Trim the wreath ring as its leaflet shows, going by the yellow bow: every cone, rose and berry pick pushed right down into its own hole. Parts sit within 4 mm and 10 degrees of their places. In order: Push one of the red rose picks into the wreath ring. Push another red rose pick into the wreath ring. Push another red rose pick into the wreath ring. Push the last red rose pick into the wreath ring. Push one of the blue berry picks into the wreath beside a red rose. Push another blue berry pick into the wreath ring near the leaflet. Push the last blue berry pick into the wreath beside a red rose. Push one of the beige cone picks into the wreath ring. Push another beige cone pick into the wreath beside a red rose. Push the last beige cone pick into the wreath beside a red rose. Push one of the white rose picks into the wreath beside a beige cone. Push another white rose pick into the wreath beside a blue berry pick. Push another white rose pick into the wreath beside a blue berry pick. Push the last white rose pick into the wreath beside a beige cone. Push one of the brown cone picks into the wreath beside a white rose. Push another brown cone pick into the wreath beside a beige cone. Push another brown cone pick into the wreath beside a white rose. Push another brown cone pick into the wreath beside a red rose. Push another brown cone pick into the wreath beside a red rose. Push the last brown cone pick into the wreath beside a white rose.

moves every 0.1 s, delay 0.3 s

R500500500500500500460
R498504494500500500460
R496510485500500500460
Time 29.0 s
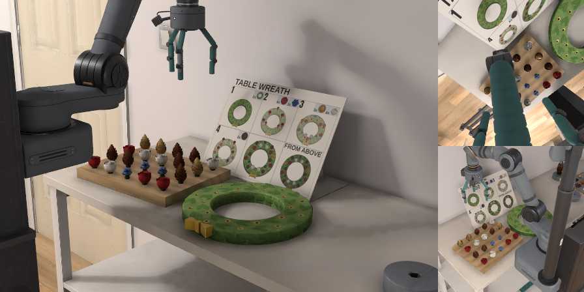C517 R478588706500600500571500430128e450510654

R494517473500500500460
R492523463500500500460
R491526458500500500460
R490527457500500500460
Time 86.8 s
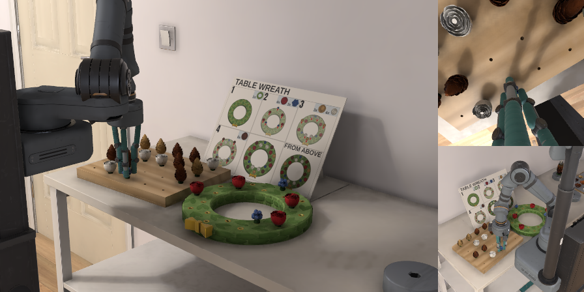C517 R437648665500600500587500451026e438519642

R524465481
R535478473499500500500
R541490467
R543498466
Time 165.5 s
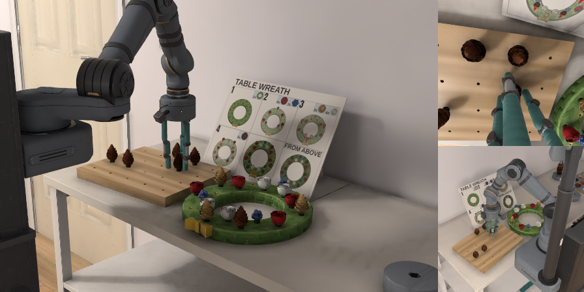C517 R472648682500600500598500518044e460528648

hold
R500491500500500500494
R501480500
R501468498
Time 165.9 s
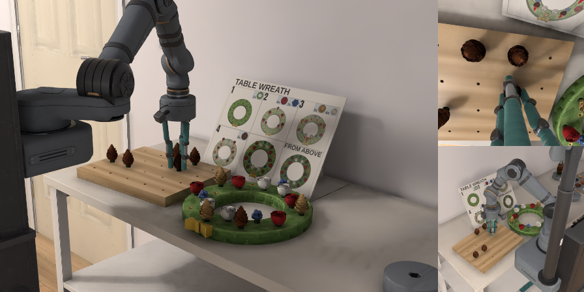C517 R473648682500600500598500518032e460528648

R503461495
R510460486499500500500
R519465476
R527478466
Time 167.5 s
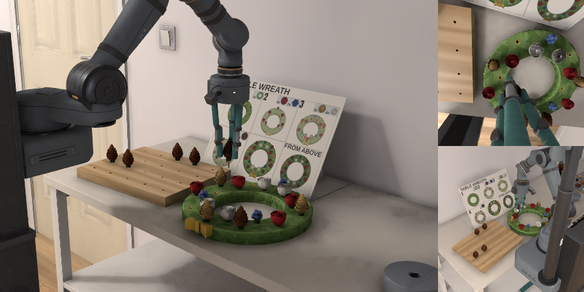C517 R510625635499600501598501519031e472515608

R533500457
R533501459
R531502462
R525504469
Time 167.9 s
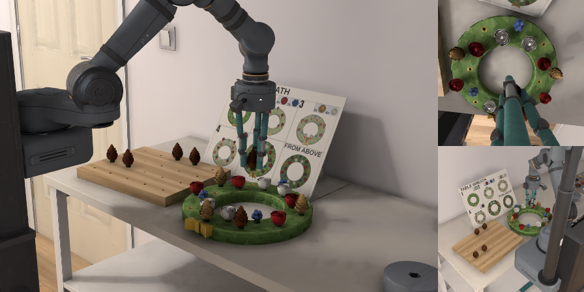C517 R525625617499600501598501518031e480518599

R517506478
R509504490
hold
hold
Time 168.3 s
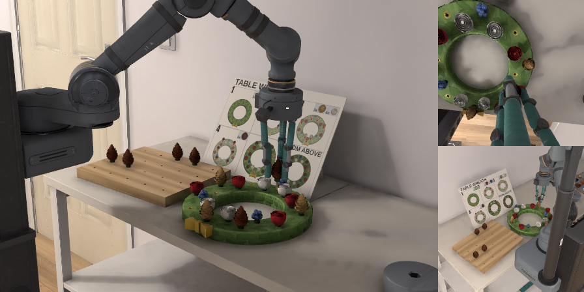C517 R538626601499600501598501518031e488524591

hold
R500512501
R499525501
R499532501
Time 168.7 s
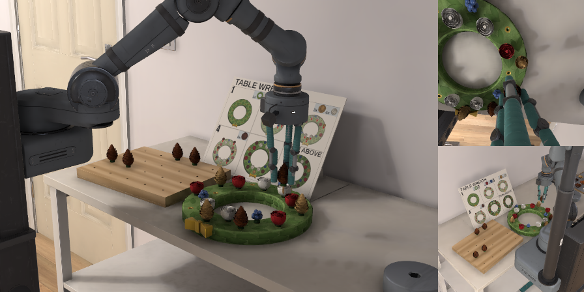C517 R540627599500600500598500518031e489525590

R500532500
R500527500
R500521500
R500517500e503512498
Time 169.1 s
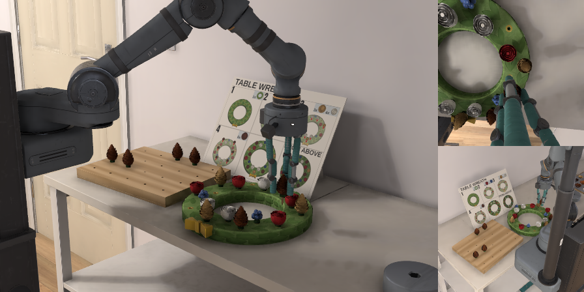C517 R540636599499600500598501518031e492529590

R500515500
R500509500
hold
hold
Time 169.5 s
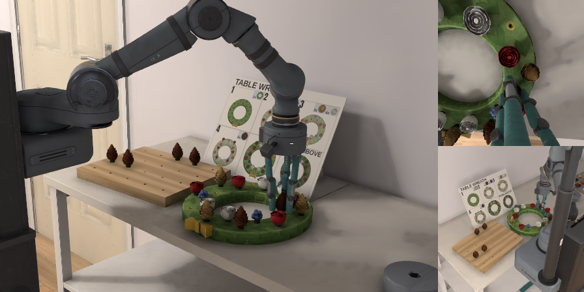C517 R540645599500600500598500518031e495535590

R500502501500500500514
R500501501
hold
hold
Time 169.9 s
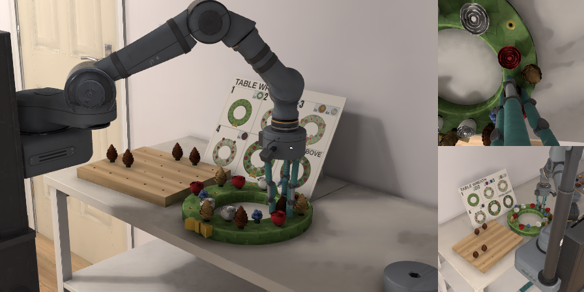C517 R540648599500600500598500518031e496536590

hold
hold
hold
hold
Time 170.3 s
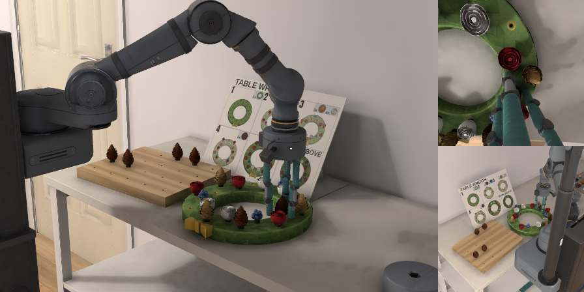C517 R540648599500600500598500518046e496536590

R500488499
R499475501
R496464507
R491461515
R484471528
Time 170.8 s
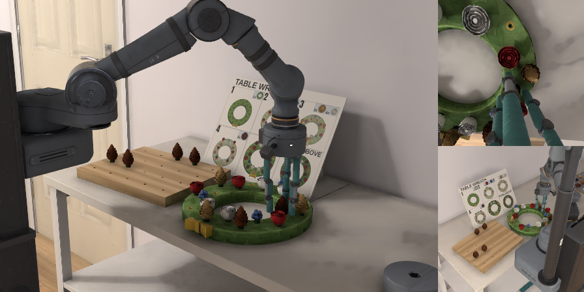C517 R540645599500600501598499518046e495535590

R477484540499500501500
R474494547
R474499547
R474500546
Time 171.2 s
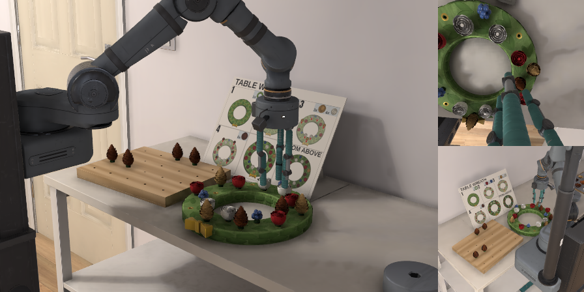C517 R535631608501600501598499518046e488525593

R474500546
R473500547
R474500546
R474500546e488501525
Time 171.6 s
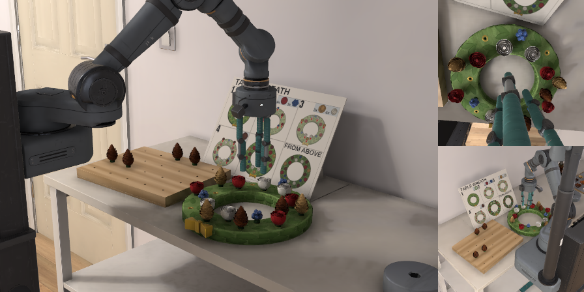C517 R523630628501600500598500518046e482521605

R473500546
R474500545
R474500546
R474500547
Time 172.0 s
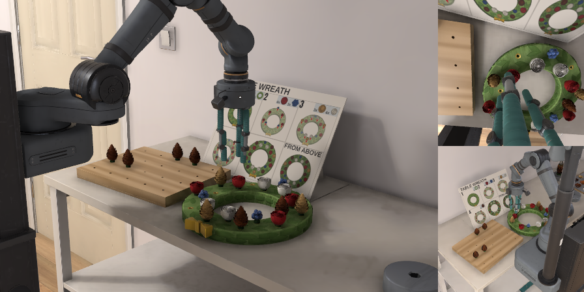C517 R511630648500600499598500518046e476519617

R474500546
R474500546
R474501546
R474503546
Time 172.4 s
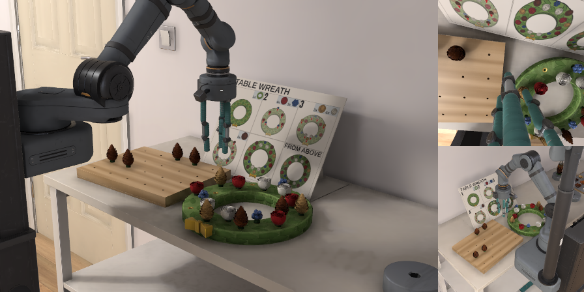C517 R501630666500600499598500518046e471520630

R476506542
R482510531
R490513519
R496509508
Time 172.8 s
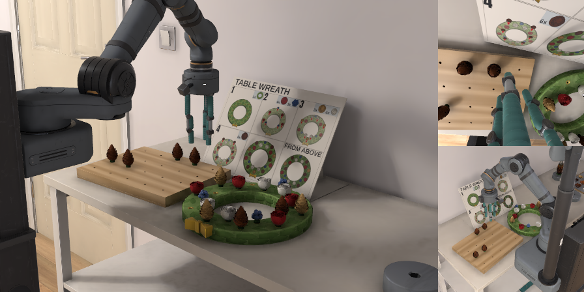C517 R488631688500600499598500518046e465523644

R499503502
hold
hold
R500508500501500500500
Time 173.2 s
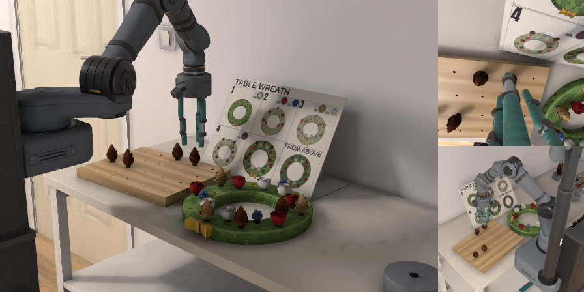C517 R483635695500600499598500518046e463527652

R500517500
R500522500
R500523500
R500520500
